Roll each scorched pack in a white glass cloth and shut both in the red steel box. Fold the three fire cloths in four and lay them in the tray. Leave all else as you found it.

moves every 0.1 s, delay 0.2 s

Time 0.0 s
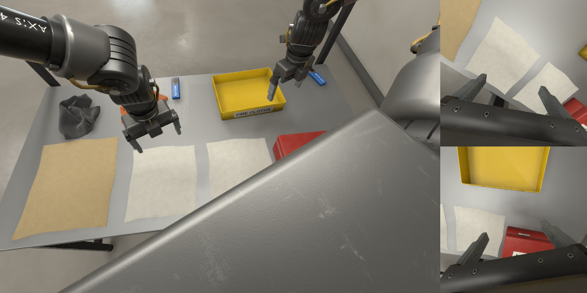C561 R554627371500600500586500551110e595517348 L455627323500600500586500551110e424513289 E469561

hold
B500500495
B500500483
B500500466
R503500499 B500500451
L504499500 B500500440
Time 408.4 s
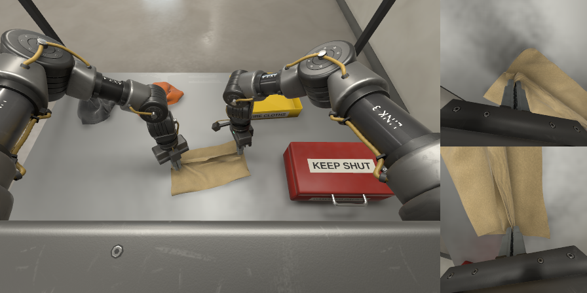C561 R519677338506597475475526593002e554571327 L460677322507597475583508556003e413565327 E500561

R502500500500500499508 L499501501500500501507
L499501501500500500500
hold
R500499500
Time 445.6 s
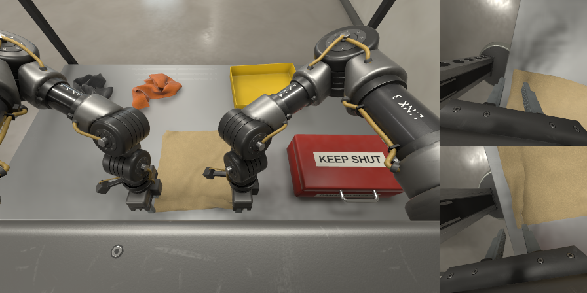C561 R513651285500598482500518598039e560561330 L449651285500598482500518598039e400558324 E500561

R500500542507500500500 L497500543507500500500
R500500544507500500505 L497501544507500500505
R501500542507500500500 L498501542508500500500e496492498
R501503536507500500500 L499503535507500500500e499495499
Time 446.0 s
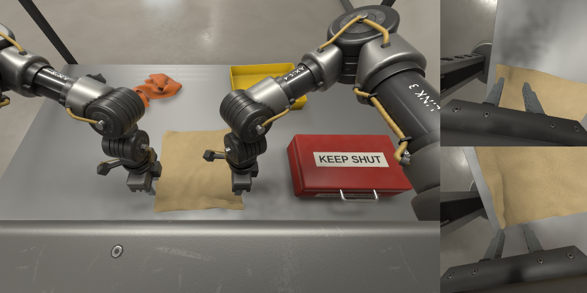C561 R513650297500599489500511599039e562556330 L448650298500599489500511599039e397555323 E500561

R501507528506500500500 L499507528505500500500
R500510520504500500500 L500509520503500500500
R500509513 L500509513502500500500
R500506507501500500500 L500506507502500500500
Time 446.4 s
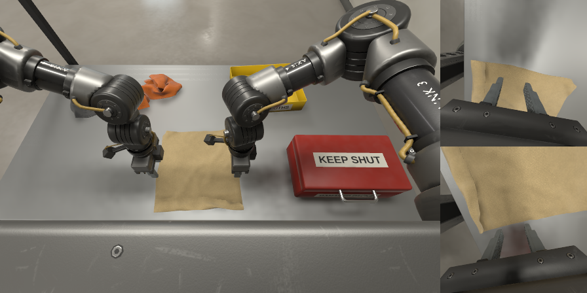C561 R513652312500600498500502600044e565555330 L448652312500600498500502600044e395554322 E500561

R500503502501500500500
R500500500
hold
hold
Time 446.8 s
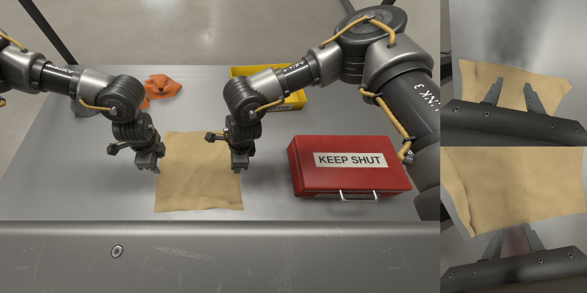C561 R513654315500600500500500600044e565557330 L448654316500600500500500600044e395555322 E500561

R500504501 L500503500
R500508503500499500500 L501507500500499500500
R499514505500498500500 L501514499500498500500
R498518508500497500500 L501518499500498500500
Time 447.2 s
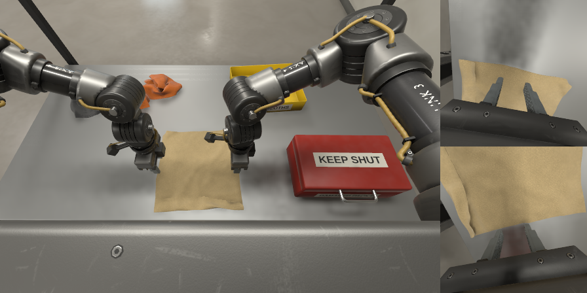C561 R513655316500600500500500600044e565558330 L448655316500600500500500600044e395556322 E500561

R498520508500497500500 L500520499500497500500
R499519507500497500500 L500519500500497500500
R499516505500497500500 L500517500500497500500
R499514503500497500500 L501514499500497500500
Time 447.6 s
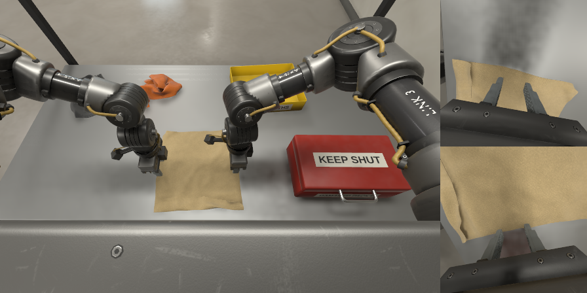C561 R513661318500600500497500600044e564562329 L448661315500600500497500600044e396561322 E500561

R500511501 L501511499
R500509500 L500509499
R500507500 L500507500
R500505500 L500505500
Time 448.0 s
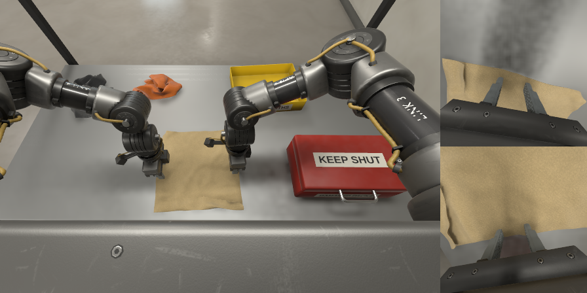C561 R513667320500600500493500600044e563567329 L448667315500600500493500600044e396566321 E500561

R500503500 L500503500
hold
hold
R500502500500500500496 L500502500500500500496
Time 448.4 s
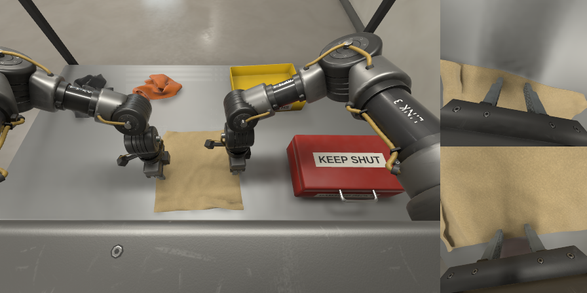C561 R512669320500600500493500600044e563568329 L448669316500600500493500600044e396567321 E500561

Re498498501
hold
hold
R500502500500500500497
hold
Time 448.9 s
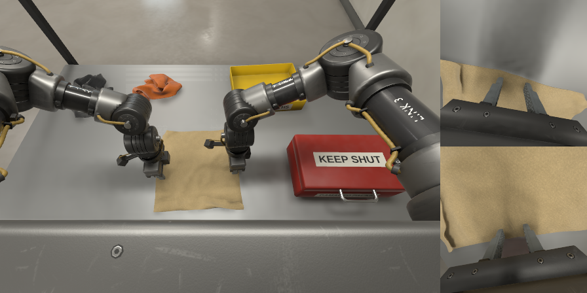C561 R512668320500600500493500600040e563566329 L448668316500600500493500600044e396567322 E500561

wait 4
R501502500500500500503
hold
hold
hold
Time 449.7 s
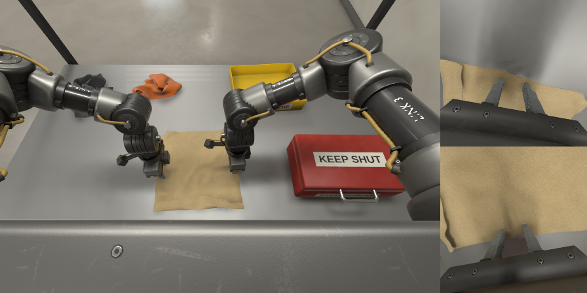C561 R512668320500600500493500600037e563566329 L448668316500600500493500600040e396567322 E500561

R501502500500501500497
hold
R500502500500500500500
hold
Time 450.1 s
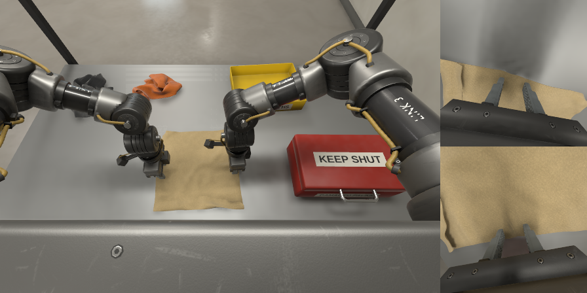C561 R512668320500600500493500600039e563566329 L448668316500600500493500600040e396567322 E500561

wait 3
R501502501500500500503
hold
hold
R501502500500500500497
hold
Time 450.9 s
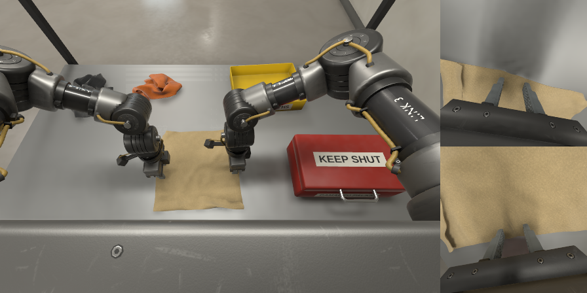C561 R512668320500600500493500600040e563566329 L448668316500600500493500600040e396567322 E500561

hold
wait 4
R500502500500500500503
hold
hold
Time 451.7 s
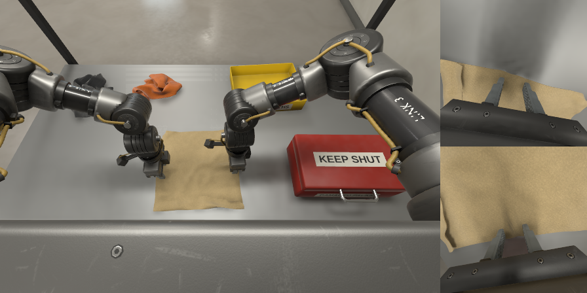C561 R512668320500600500493500600037e563566329 L448668316500600500493500600040e396567322 E500561

R501502500500501500497
hold
R501502500500500500500
R500502500500500500509
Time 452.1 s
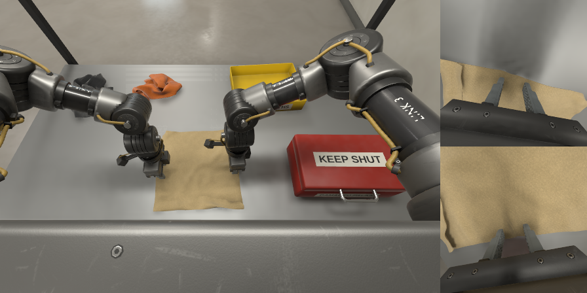C561 R512668320500600500493500600040e563566329 L448668316500600500493500600040e396567322 E500561

hold
hold
hold
hold
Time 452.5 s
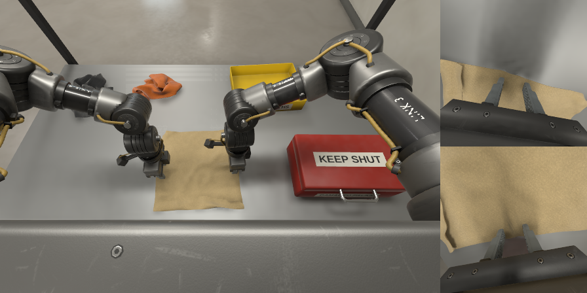C561 R512668320500600500493500600039e563566329 L448668316500600500493500600040e396567322 E500561

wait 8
R501502500500500500496 L500502500500500500495
hold
hold
hold
hold
hold
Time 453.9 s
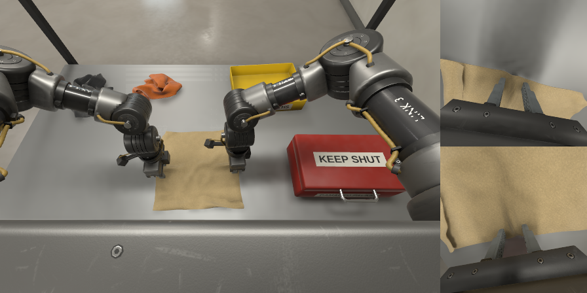C561 R512668320500600500493500600035e563566329 L448668316500600500493500600035e396567322 E500561

R501502500500500500496 L500502500500500500496
hold
R501502500500500500497 L500502500500500500497
hold
R500502500500500500497 L500502500500500500497
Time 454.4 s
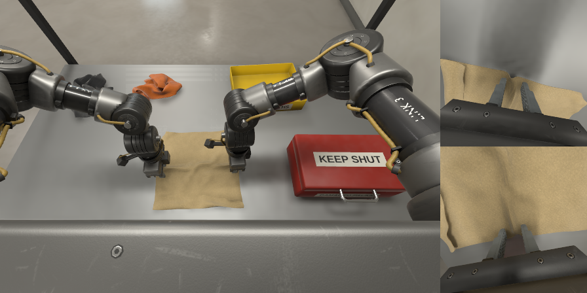C561 R512668320500600500493500600029e563566329 L448668316500600500493500600029e397567322 E500561

hold
hold
hold
R501502500500500500496 L500502500499500500496
hold
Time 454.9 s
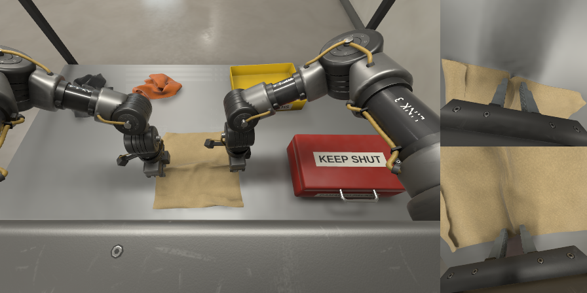C561 R512668320500600500493500600026e563566329 L448668316500600500493500600026e396567322 E500561

hold
hold
R501502500500500500495 L499502500500500500496
hold
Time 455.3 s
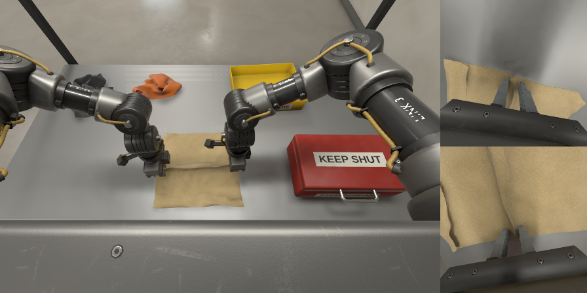C561 R512668320500600500493500600022e563566329 L448668316500600500493500600022e397567322 E500561

L499502500500500500497
hold
R501502500500500499496 L500502500500500500497
hold
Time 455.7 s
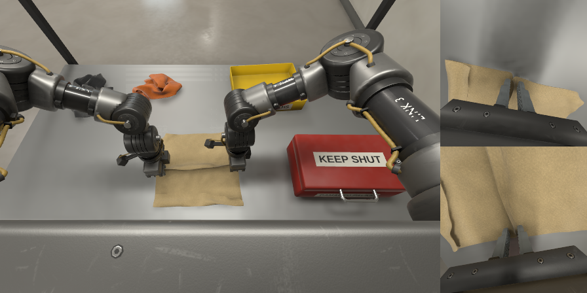C561 R512668320500600500493500600018e563566329 L448668316500600500493500600016e396567322 E500561

hold
hold
R500502500500500500493 L500501500500500500494
R500502500500500500493 L500501500500500500494
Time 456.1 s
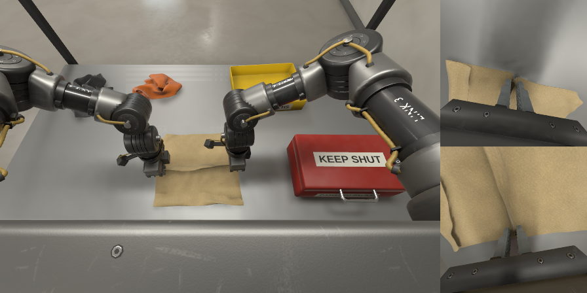C561 R512668320500600500493500600014e563566329 L448668316500600500493500600013e396567322 E500561

L500501500500500500495
R501502500
hold
hold
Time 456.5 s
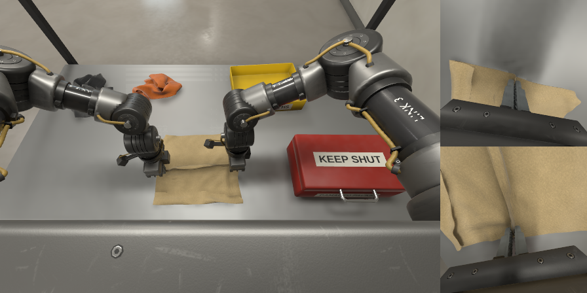C561 R512668320500600500493500600007e563566329 L448668316500600500493500600003e397567322 E500561

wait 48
R501501500
hold
hold
hold
R500501500
R500500500 L500500500
R500497500 L500497500
R501493500 L499492500
R501487500501500500495 L499486500e499487502
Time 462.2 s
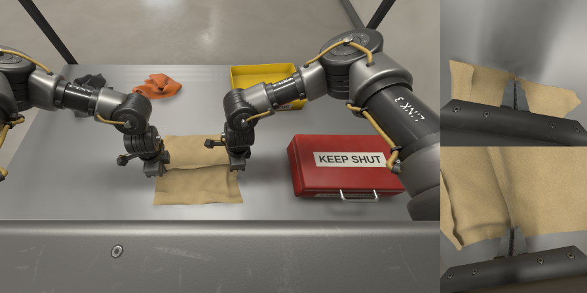C561 R512667320500600500493500600005e563566329 L448668315500600500493500600003e396566321 E500561

R500481501 L500480501501500500500e499482503
R500472503502500500500 L501472502502500500500e501476504
R500465503502500500500 L501465503502500500500
R500460504502500500500 L500460504502500500500
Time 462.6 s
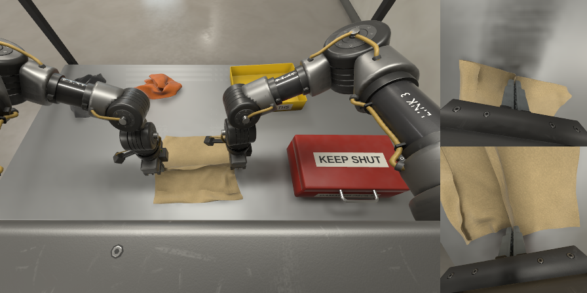C561 R513660320500600502493498600002e564561330 L448660316500600502493498600003e396560322 E500561

R500459505502500500500 L500459505502500500500
R500459506503502500500 L499459507503502501500
R500459506503503500500e503465500 L500460509503504501500
R500457507503505500500e500458498 L501458514503505501500
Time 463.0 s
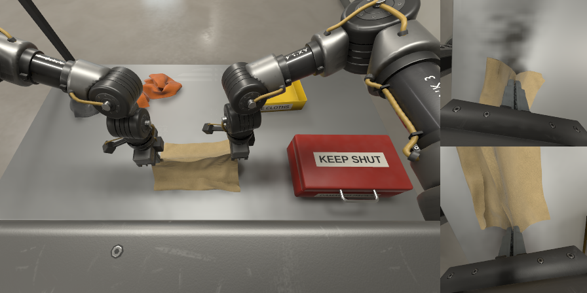C561 R513646322500600504493496600002e565551330 L448646318500600504493496600003e395550323 E500561

R501456507503506500500e498450495 L501456519503506500500
R501458508504506500500e497453493 L501457523503506500500
R501462509504506500500e501462493 L500462526504506500500
R500471511503506500500 L501471528504506500500
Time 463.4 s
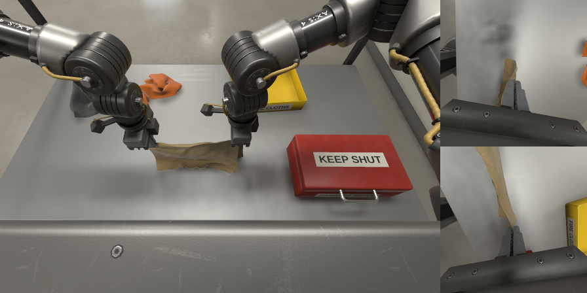C561 R513627325500600510501490600002e565530329 L448627325500600509501491600003e393533321 E500561

R501480512503506500500 L502480530504506500500
R502490515503506500500 L502490531503506500500
R502496518503506500500 L502497533503506500500
R502500521503506499500 L503500534503506499500
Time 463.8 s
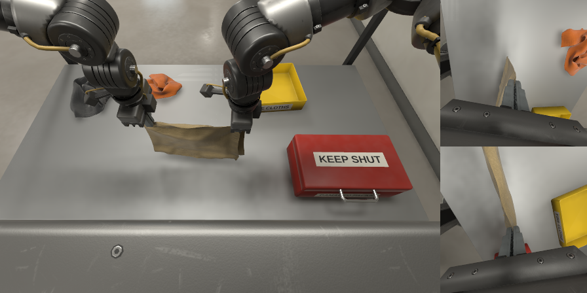C561 R513619330501599514509486599002e566523327 L449619336501599514509486599003e393527319 E500561

R503501523504505499500 L505500536504505499500e506501503
R503501526504505499500 L505500537504505499500
R504500526503505500500 L505500536504505500500
R503500521502504500500 L504500528503504500500
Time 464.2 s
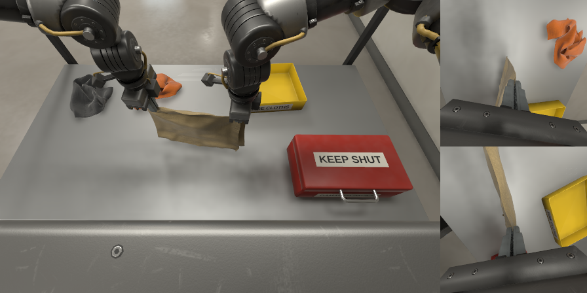C561 R514618339504598518516481597002e566524327 L451618350503598518516482597003e395528320 E500561

R502500514502503500500 L503500519
R501500507 L501500509501501500500
R500499502
hold
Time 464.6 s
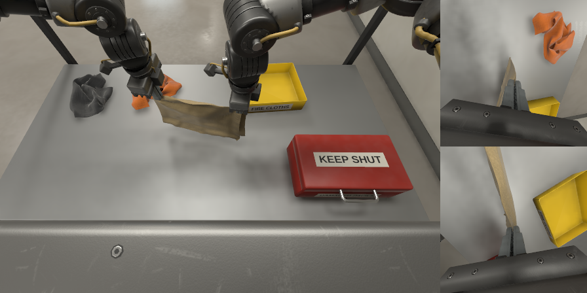C561 R515619345504598520521479596002e566524327 L452618359504598520520480596003e397529321 E500561

hold
hold
hold
hold
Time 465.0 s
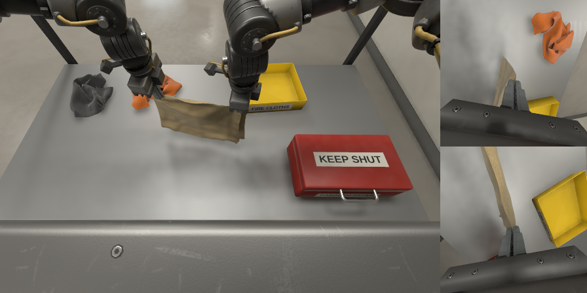C561 R515618345504598520521479596002e566524328 L452618359504598520520479596003e397529322 E500561

hold
hold
hold
hold
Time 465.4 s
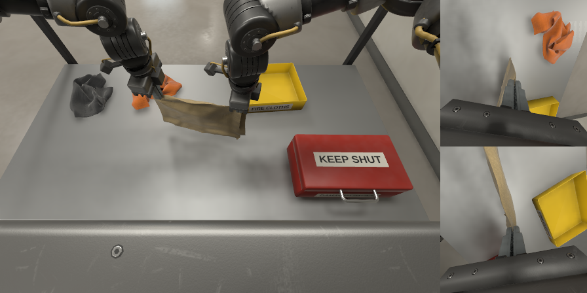C561 R515618345504598520520479596002e566524328 L452618359504598520520479596003e397529322 E500561

hold
hold
hold
hold
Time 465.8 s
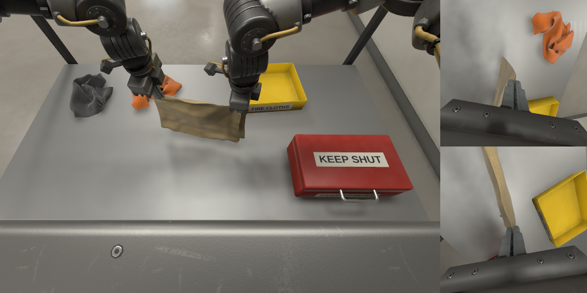C561 R515618345504598520520479596002e566524327 L452618359504598520520479596003e397529322 E500561

hold
hold
hold
hold
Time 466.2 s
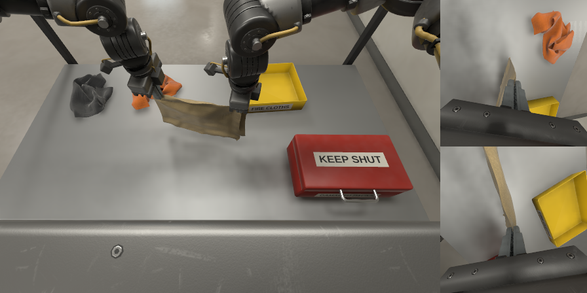C561 R515618345504598520520479596002e566524327 L452618359504598520520479596003e397529322 E500561

hold
hold
hold
hold
